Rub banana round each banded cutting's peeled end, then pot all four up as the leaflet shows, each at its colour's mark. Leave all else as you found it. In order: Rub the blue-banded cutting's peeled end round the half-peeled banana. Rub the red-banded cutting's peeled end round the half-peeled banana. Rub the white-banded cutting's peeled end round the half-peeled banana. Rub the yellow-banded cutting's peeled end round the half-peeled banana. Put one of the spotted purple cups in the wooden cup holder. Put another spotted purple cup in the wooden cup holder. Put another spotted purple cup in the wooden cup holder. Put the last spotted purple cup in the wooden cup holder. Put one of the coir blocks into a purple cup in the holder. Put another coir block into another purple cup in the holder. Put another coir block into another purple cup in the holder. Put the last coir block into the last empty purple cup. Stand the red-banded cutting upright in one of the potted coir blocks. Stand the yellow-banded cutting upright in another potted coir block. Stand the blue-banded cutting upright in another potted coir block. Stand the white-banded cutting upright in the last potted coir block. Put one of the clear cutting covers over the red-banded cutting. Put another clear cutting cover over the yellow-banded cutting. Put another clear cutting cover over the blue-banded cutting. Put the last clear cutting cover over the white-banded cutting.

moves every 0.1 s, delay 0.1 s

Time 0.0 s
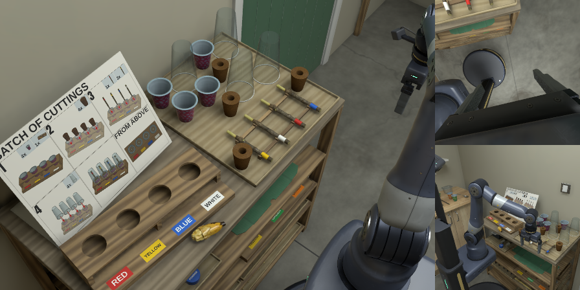C552 R621731467500600501557499582110e597640393

hold
B497501499
B489503496
B477507492
B466510488
B457513484
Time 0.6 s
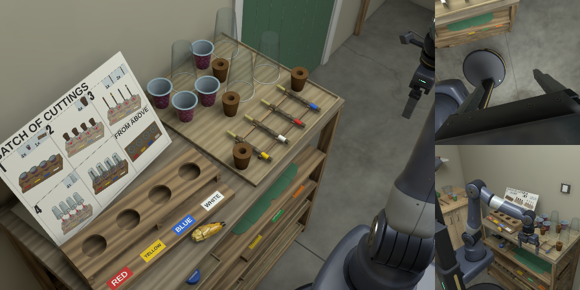C552 R628731460501600500559499581110e603640386

B449516481
B444518479
B440520477
B438520477
B437520477
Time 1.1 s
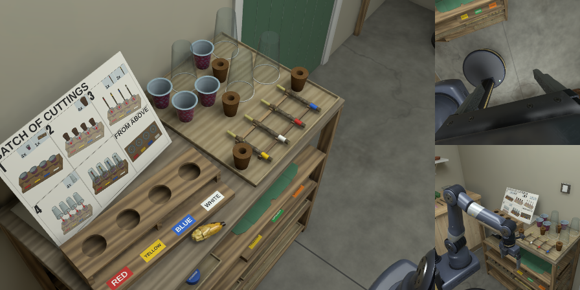C552 R655731431500600500565499576110e624640359

B441519478
B444518478
B451515481
R499500501 B459512485
B469510489
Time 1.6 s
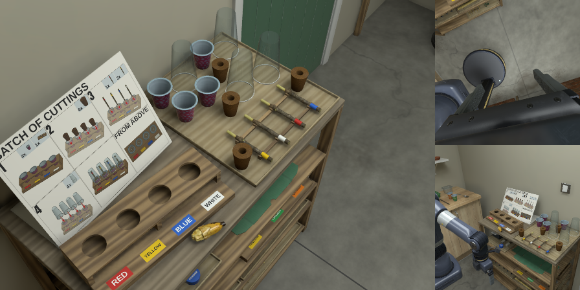C552 R678731402500600501571499571110e642640334

B479507492
B490503496
hold
hold
hold
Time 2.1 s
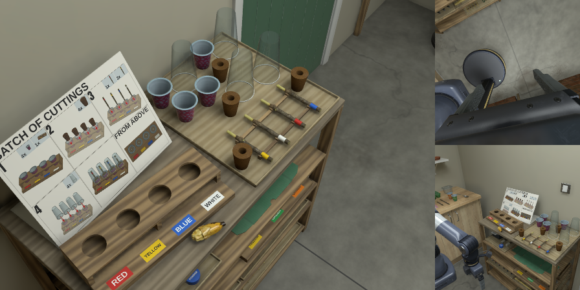C552 R682731397500600500572499570110e645640329

hold
R491504511503504500460
R480508525505509501460
R469512536507513503460
R463513541509516504460
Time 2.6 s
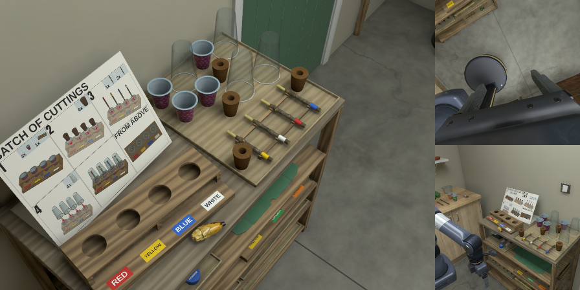C552 R674734407499600507580497560091e644640332

R458513541510518505460
R454513539510519506460
R452512537509519508460
R450512534509518509460
R448511532508519511465
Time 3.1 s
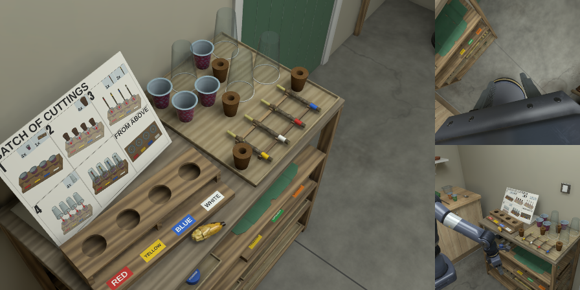C552 R650741428493597525596500529046e640643341

R446510529507519512500
R445510526506519513500
R443510523506520513500
R442510519505520515500
R441509516504520516500
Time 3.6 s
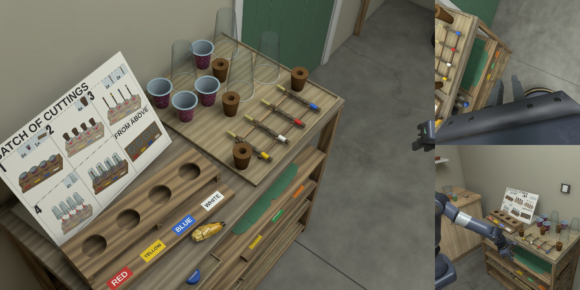C552 R619747441482590540597522494020e632646349

R441509513503520517500
R439509510502520517500
R439509506501520518500
R439508503500520519500
R440508498499520520500
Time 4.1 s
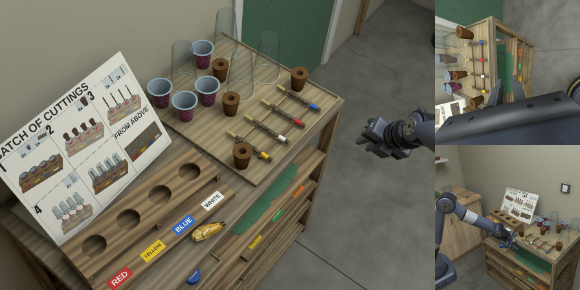C552 R587752446471581550577551461020e620650354

R439508495499521521500
R440509492498521522500
R441509489497520522500
R441508485496520523500
R443508481495520523500
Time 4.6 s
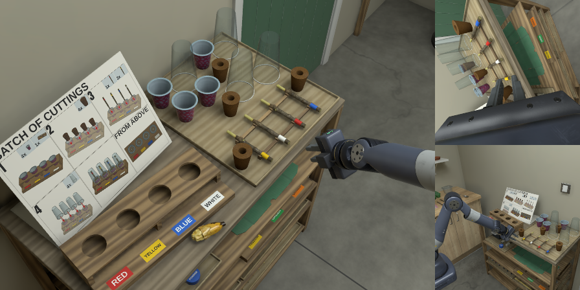C552 R554758442462571559531571436020e606655356

R445508477494520524500
R445508474493520525500
R447509470493519525500
R450509467492519526500
R454509463491519527500
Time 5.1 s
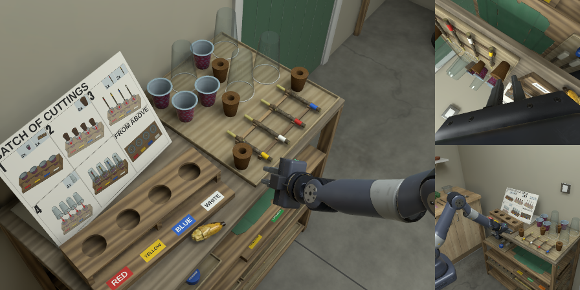C552 R525763427455560566473562426020e589661352

R457510460491519527500
R461510457491519527500
R464510454491519528500
R469510452491517529500
R475510453491515527500
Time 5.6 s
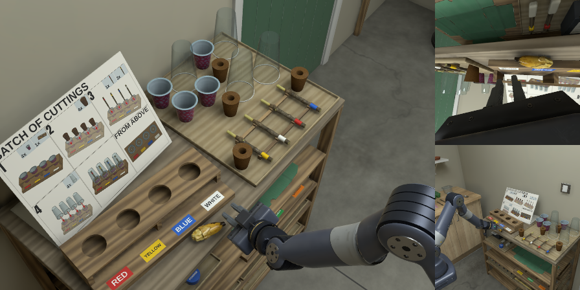C552 R504769403451547573425521437020e571669340

R484513465493511520500
R492515480496507512500
R498510492
R500503498500500502500
hold
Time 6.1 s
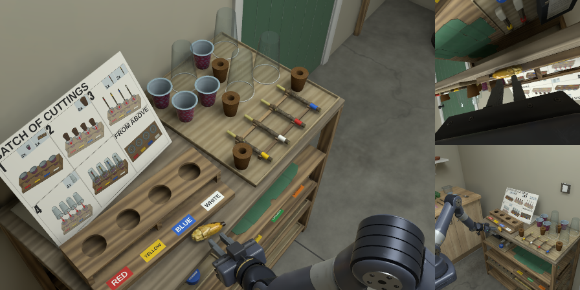C552 R499775392450542576416500445020e563675334

hold
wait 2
R502498500
hold
R502498500
hold
